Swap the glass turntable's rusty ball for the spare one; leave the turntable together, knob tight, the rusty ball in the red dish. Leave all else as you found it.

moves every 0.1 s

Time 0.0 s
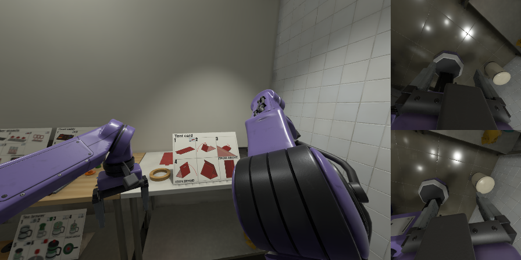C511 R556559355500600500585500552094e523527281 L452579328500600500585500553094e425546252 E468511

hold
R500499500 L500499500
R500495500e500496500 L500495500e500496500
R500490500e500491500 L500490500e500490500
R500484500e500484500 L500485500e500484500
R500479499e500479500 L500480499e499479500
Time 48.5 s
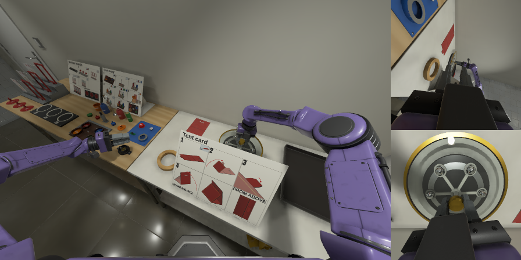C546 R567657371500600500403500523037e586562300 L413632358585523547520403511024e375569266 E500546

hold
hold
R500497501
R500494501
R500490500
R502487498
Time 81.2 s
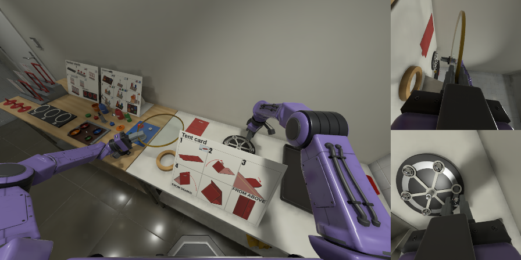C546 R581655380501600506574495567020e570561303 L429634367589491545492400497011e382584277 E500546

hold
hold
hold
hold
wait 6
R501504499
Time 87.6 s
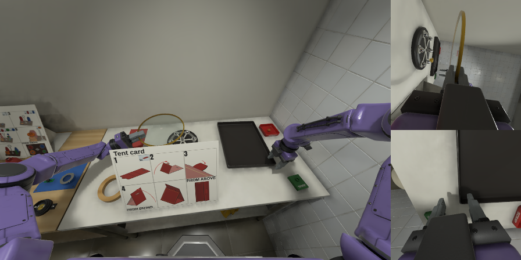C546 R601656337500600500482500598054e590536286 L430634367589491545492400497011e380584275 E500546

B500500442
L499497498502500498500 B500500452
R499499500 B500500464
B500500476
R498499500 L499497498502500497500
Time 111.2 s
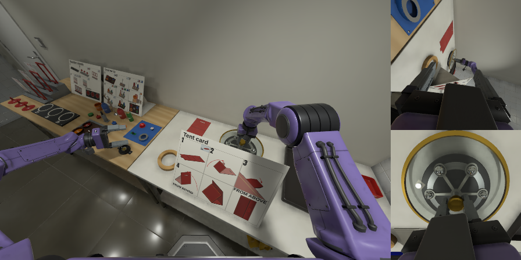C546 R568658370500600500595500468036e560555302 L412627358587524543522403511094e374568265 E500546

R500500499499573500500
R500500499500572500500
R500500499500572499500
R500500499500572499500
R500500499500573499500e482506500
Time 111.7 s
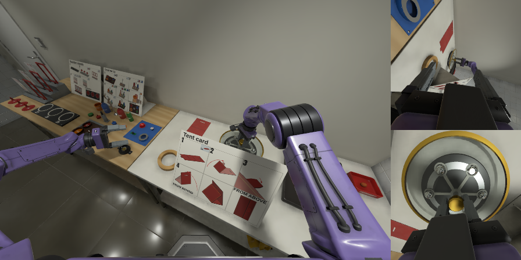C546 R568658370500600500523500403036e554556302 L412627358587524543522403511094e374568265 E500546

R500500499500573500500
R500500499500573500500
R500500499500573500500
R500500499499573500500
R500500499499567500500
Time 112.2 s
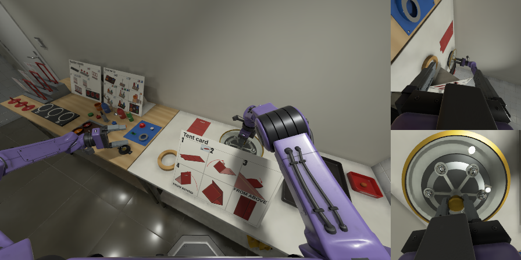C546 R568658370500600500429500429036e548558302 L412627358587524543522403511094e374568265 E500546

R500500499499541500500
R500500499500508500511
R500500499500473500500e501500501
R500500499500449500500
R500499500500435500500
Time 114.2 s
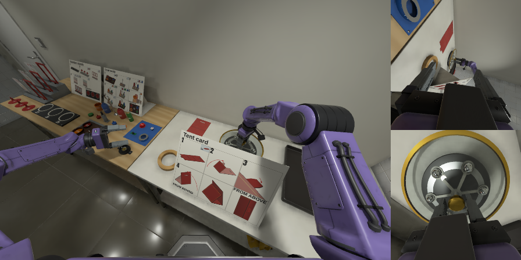C546 R568658370500600500571500571047e566554302 L412627358587524543522403511094e374568265 E500546

R500500500500428500500
R500500500500431500500
R501500500500450500500
R501500500500472500500
R500500500
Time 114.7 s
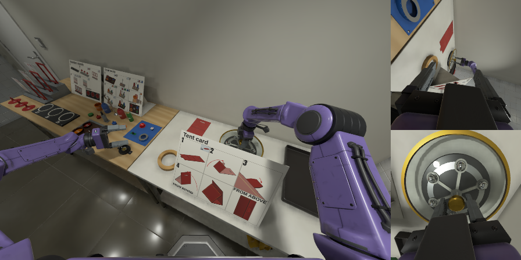C546 R568658370500600500505500600047e573556302 L412627358587524543522403511094e374568265 E500546

R500500500500497500500
hold
hold
hold
R500500500500509500460
R500500500500520500460
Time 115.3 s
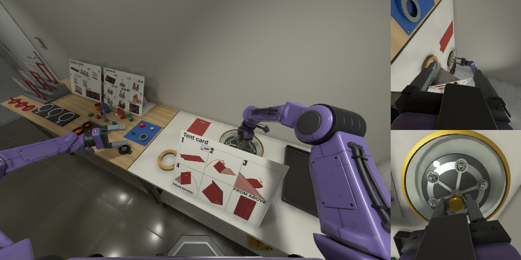C546 R568658371500600500508500600036e573556302 L412627358587524543522403511094e374568265 E500546

R500500500500539500460
R500500500500555500490
R500500500500566500490
R500500500500571500490
R500500500500572500500
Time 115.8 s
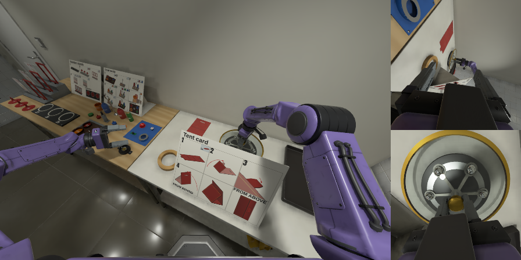C546 R568658371500600500577500564036e567555302 L412627358587524543522403511094e374568265 E500546

R500500500500573499500
R500500500500573500500
R500500500500573500500
R500500500500573499500
R500500500500573499500
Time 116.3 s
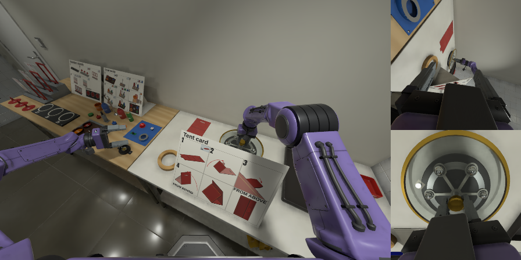C546 R568658371500600500595500468036e560555302 L412627358587524543522403511094e374568265 E500546

R500500500500573500500
R500500500500572500500e481505501
R500500500499572500500
R500500500499572500500
R500500500499573500500
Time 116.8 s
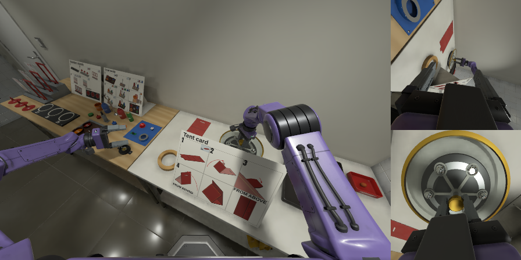C546 R568658371499600500523500403036e553557302 L412627358587524543522403511094e374568265 E500546

R500500499499573499500
R500500499499573499500
R500500499499573500500
R500500499500573500500
R500500499500567500500
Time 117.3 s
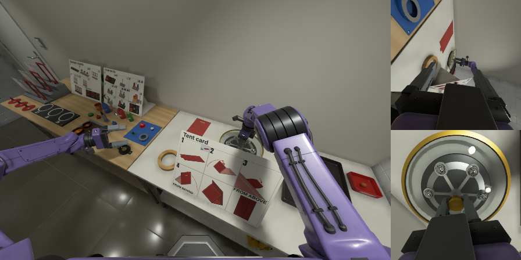C546 R568658370500600500429500429036e548558302 L412627358587524543522403511094e374568265 E500546

R500500499500541500500
R500500499499508500511e497503500
R500500499499473500500
R500499500500449500500
R500499501500435500500
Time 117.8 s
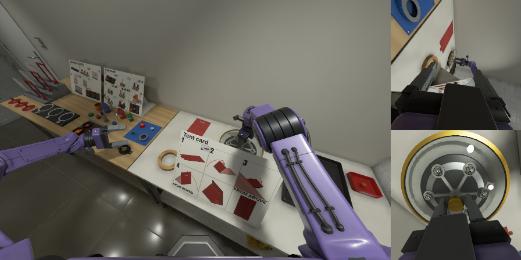C546 R568658370500600500436500423047e547559302 L412627358587524543521403511094e374568265 E500546

R501499501500429500500
R500500500500427500500
R500500500500427501500e511496500
R500500500500427501500
R500500500500427500500
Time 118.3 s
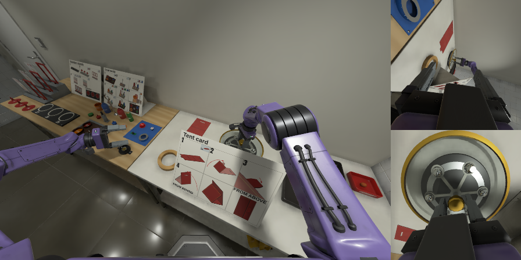C546 R568658371500600500532500405047e552557302 L412627358587524543522403511094e374568265 E500546

R500500500500427500500
R500500499500428500500
R500499500500428500500
R500499500500428500500
R500499500500427500500
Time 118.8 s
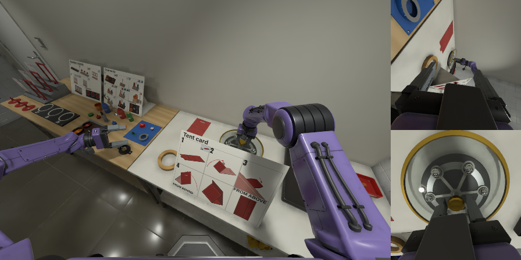C546 R568658371500600500597500477047e558555302 L412627358587524543522403511094e374568265 E500546

R500500500500427500500
R500500500500427500500
R500500500500427500500
R500500500500428500500
R500500500500428500500
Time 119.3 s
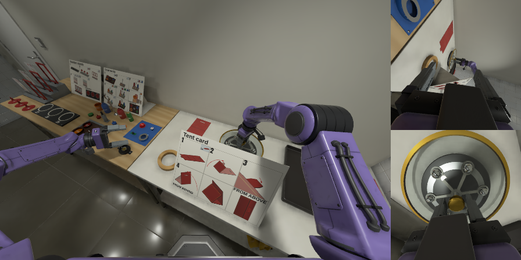C546 R568658371500600500571500571047e566555302 L412627358587524543522403511094e374568265 E500546

R500500500500428500500
R500500500500432500500
R500500500500459500500
R501500500500492500460
R500500499500528500460e489498501
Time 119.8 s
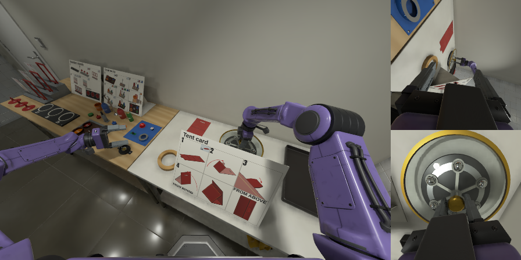C546 R568658371500600500517500598037e572556302 L412627358587524543522403511094e374568265 E500546

R500500499500552500460
R500500499500565500490
R500500499500571500490
R500500499500572500490
R500500499500573500500
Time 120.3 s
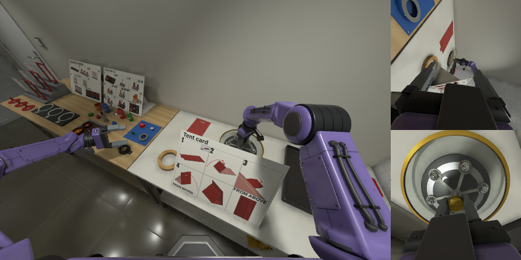C546 R568658370500600500588500547037e565554302 L412627358587524543522403511094e374568265 E500546

R500500499500573500500
R500500499500573500500
R500500499500573500500
R500500499500573500500
R500500499500572500500
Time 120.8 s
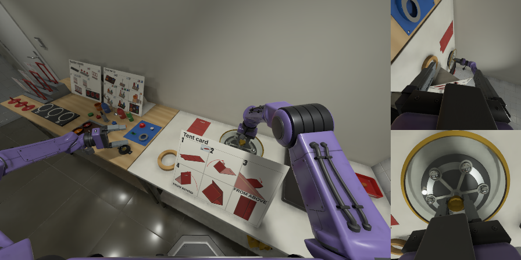C546 R568658370500600500586500450037e558555302 L412627358587524543522403511094e374568265 E500546

R500500499500572500500
R500500499500572500500
R500500499500573500500
R500500499500573500500
R500500499500573500500
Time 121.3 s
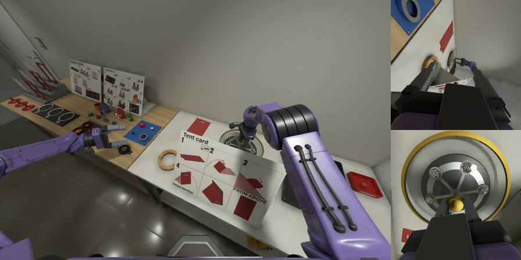C546 R568658370500600500503500400037e552557302 L412627358587524543522403511094e374568265 E500546

R500500499500573500500e485506500
R500500500500573500500
R500500500500573500500
R500500500500569500500
R500499500500550500500
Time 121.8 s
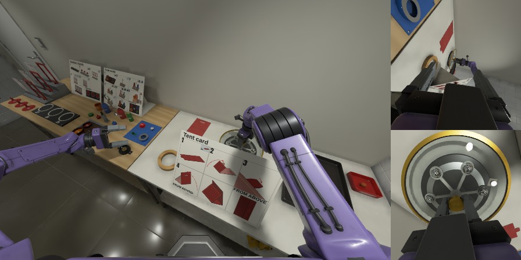C546 R568659370500600500418500443037e547559302 L412627358587524543522403511094e374568265 E500546

R500499500500528500500
hold
hold
hold
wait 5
R500498500500491500510
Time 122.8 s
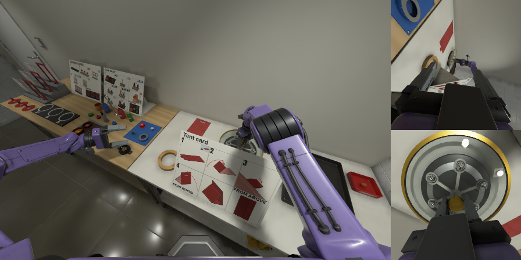C546 R568659370500600500410500457037e546560302 L412627358587524543522403511094e374568265 E500546

R500498500500480500500
R500499499500461500500e502498500
R500501499500445500500
R500501500500434500500
R500500500500429500500
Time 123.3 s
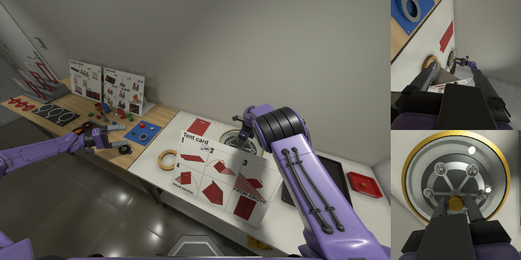C546 R568658370500600500444500417047e548559302 L412627358587524543522403511094e374568265 E500546

R500500500500428500500
R500500500500428500500
R500500500500428500500
R500500500499427500500
R500499500499427500500
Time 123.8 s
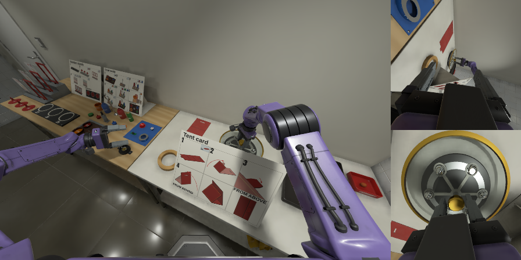C546 R568658371500600500541500409047e553556302 L412627358587524543522403511094e374568265 E500546

R501499500500427500500e514496500
R500499500500427500500
R500500499500427500500
R500500499500428500500
R500500500500428500500
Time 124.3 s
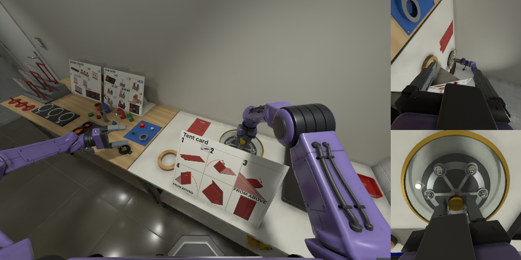C546 R568658370500600500599500487047e559555302 L412627358587524543521403511094e374568265 E500546

R500500500500428501500
R500500500500427500500
R500500500500427500500
R500500500500427500500
R500500500500428500500
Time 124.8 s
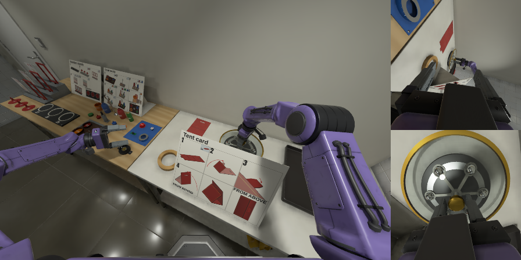C546 R568658370500600500563500577047e567555302 L412627358587524543522403511094e374568265 E500546

R500500500500433500500e514503500
R501500500500459500500
R500500500500492500460
R500500500500527500460
R500499500500552500463
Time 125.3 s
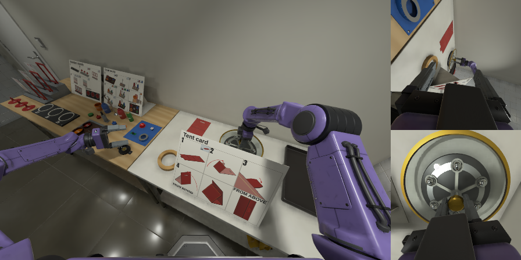C546 R568658371500600500522500597037e570555302 L412627358587524543522403511094e374568265 E500546

R500500500500566500500
R500500500500571500500
R500500500500572500500
R500500500500572500500
R500500500500573500500
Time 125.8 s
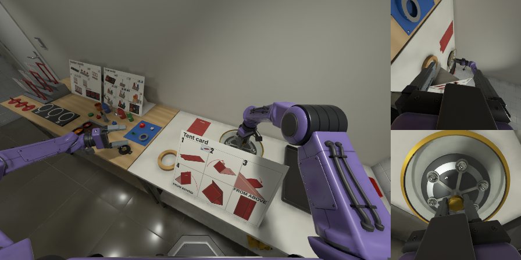C546 R568659371500600500592500538037e563555302 L412627358587524543522403511094e374568265 E500546

R500500500500573500500
R500500500500573500500
R500500500500573500500
R500500500500573500500
R500500500499572500500
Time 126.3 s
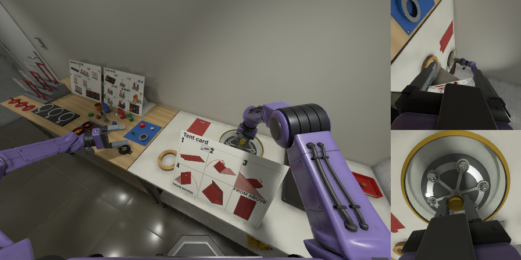C546 R568659371500600500581500441037e556556302 L412627358587524543522403511094e374568265 E500546

R500500500499572500500
R500500500500572500500
R500500500500573500500
R500500500500573500500
R500500500500573499500e484507500
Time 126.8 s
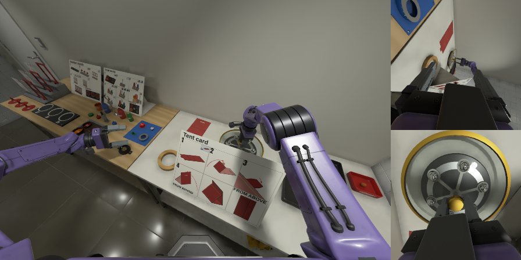C546 R568659371500600500493500400037e551558302 L412627358587524543522403511094e374568265 E500546

R500500500499573500500
R500500500499573500500
R500499499500567500500
R500499499500541500500
R500499499500508500510
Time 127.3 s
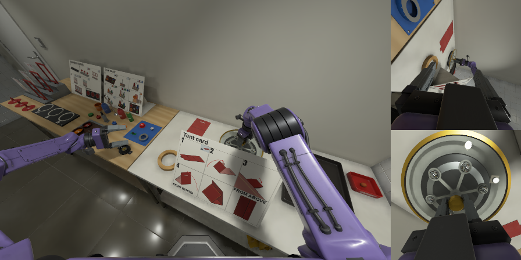C546 R568659370500600500416500447037e546560302 L412627358587524543522403511094e374568265 E500546

R500499499499473500500
R500499500499449500500e507499501
R500500500500435500500
R501501500500429500500
R500501500500427500500
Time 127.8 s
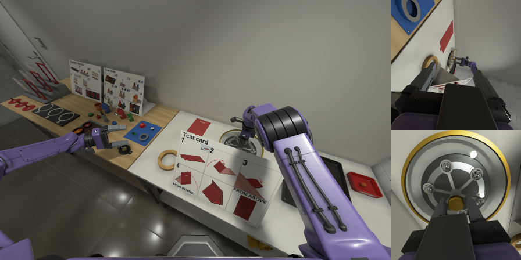C546 R568659370500600500462500408047e549558302 L412627358587524543522403511094e374568265 E500546

R500500500500427500500
R500499500500427500500e511495500
R500499500500428501500
R500500499500427500500
R500500500500427500500
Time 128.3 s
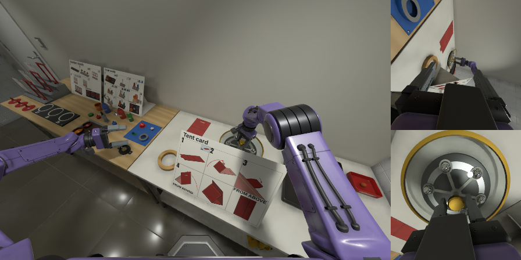C546 R568659370500600500558500419047e554556302 L412627358587524543521403511094e374568265 E500546

R500500500500427500500
R501499500500428500500
R500499500500428500500
R500500500500428500500
R500500500500427500500e515500500
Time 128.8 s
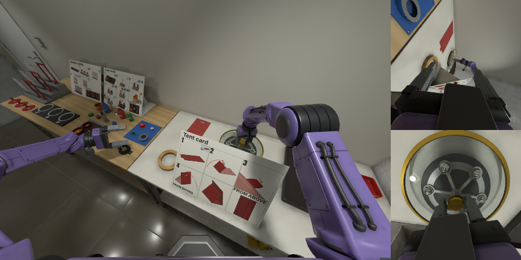C546 R568659370500600500600500507047e561555302 L412627358587524543522403511094e374568265 E500546

R500500500500427500500
R500500500500427500500
R500500500500427500500
R500500500500428500500
R500500500500431500500
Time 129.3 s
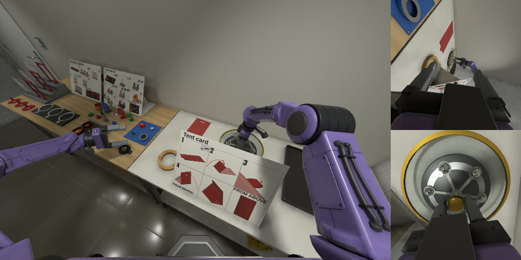C546 R568658371500600500546500589047e568555302 L412627358587524543522403511094e374568265 E500546

R500500500500450500500
R500500500500472500500
hold
hold
hold
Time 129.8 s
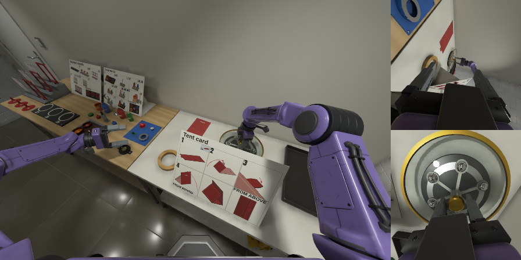C546 R568658371500600500504500600047e572555302 L412627358587524543522403511094e374568265 E500546

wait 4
R500500499
hold
hold
hold
R501500500500509500460
R500500500500520500460
R500500500500539500460
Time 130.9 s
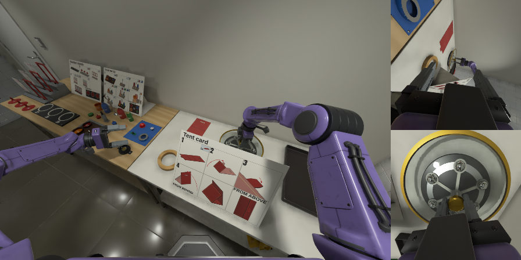C546 R568658370500600500512500599037e571555302 L412627358587524543522403511094e374568265 E500546

R500500500500555500490
R500500500500566500490
R500500500500571500490
R500500500500572500500
R500500500500572500500
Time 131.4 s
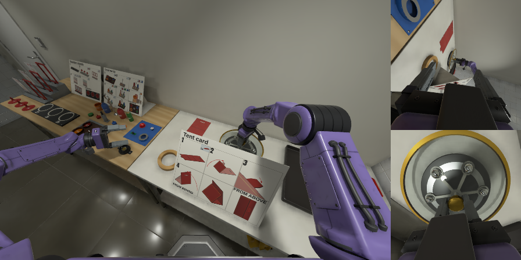C546 R568659370500600500583500556037e564555302 L412627358587524543522403511094e374568265 E500546

R500500500500572500500
R500500500500573500500
R500500500500573500500
R500500500500573500500
R500500500500573500500
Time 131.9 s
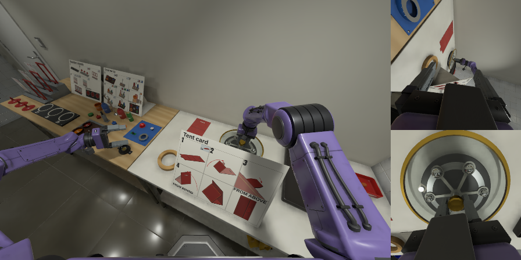C546 R568659370500600500591500459037e557555302 L412627358587524543522403511094e374568265 E500546

R500500500500573500500
R500500500500573500500
R500500500500572500500e483506500
R500500500500572500500
R500500500500572500500
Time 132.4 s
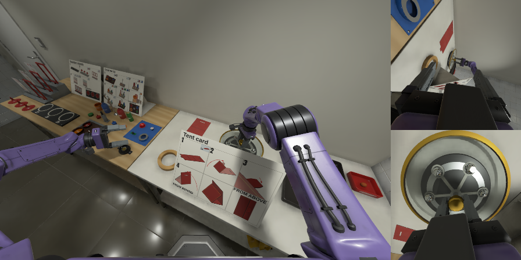C546 R568659370500600500513500401037e551557302 L412627358587524543522403511094e374568265 E500546

R500500500500573500500
R500500500500572500500
R500500500500565500500
R500500499500555500500
R500500499500546500490
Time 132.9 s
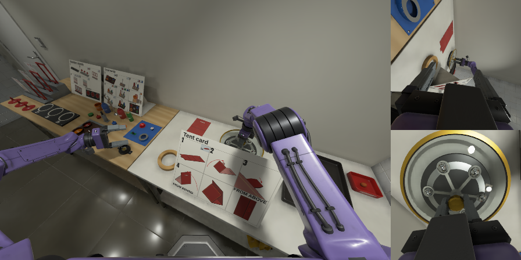C546 R568659371500600500429500429038e547559302 L412627358587524543522403511094e374568265 E500546

R501500499500537500490
R500500499500525500490
hold
hold
R500500500
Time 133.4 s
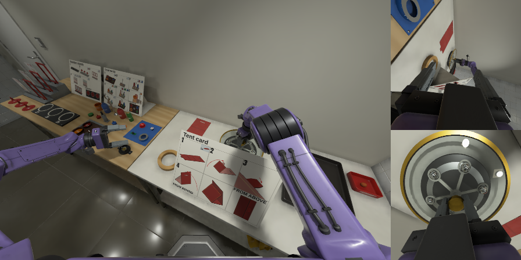C546 R568659370500600500410500455036e546560302 L412627358587524543522403511094e374568265 E500546

hold
hold
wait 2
R500500500500502500524
hold
hold
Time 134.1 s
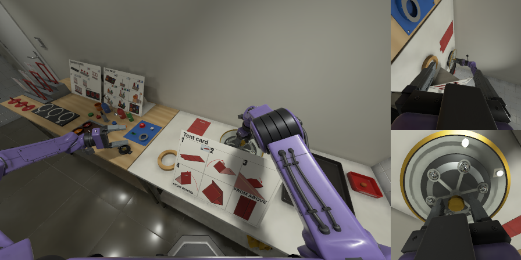C546 R568659370500600500410500457060e546560302 L412627358587524543522403511094e374568265 E500546

hold
R500498500
R500494500
R500486499
R500477499e495488496
R500467496500500500534e496479493
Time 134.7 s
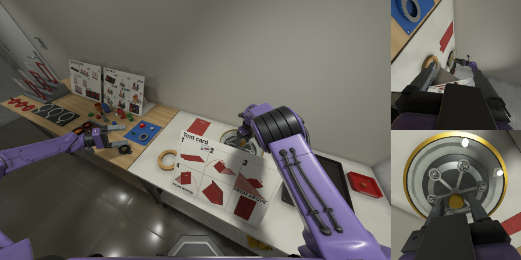C546 R568655370500600500410500457060e545558301 L412627358587524543522403511094e374568265 E500546

R500457493e498469488
R500450487e498461483
R500445483e499456478
R499448482e501458477
R499457484
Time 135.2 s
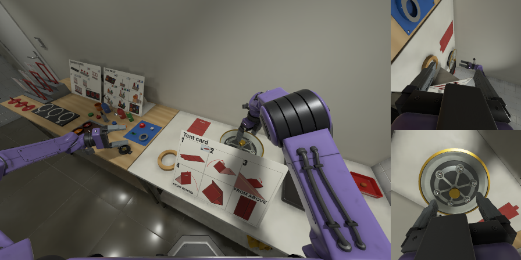C546 R568636366500600501410500457094e544543294 L412627358587524543521403511094e374568265 E500546

R499472488
R500485494
hold
R500498500499500500500
R500500500
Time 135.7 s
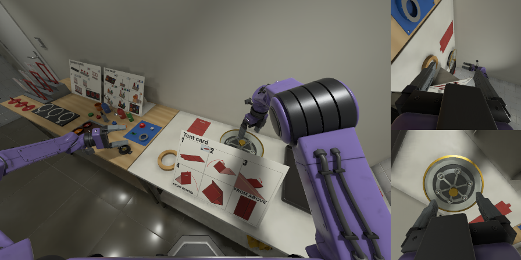C546 R567629363500600500410500457094e544537291 L412627358587524543522403511094e374568265 E500546

hold
hold
hold
hold
hold
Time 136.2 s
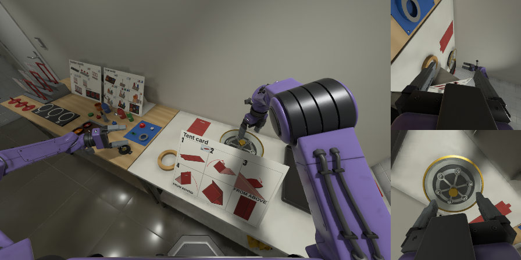C546 R567629363500600500410500457094e544538291 L412627358587524543522403511094e374568265 E500546

hold
hold
hold
hold
hold
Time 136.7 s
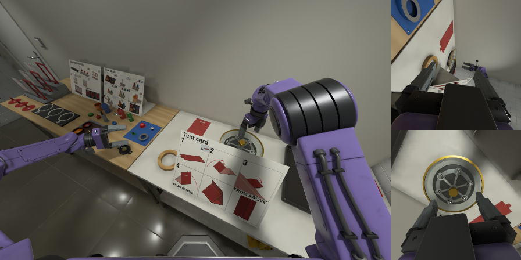C546 R567629363500600500410500457094e544538291 L412627358587524543522403511094e374568265 E500546

done
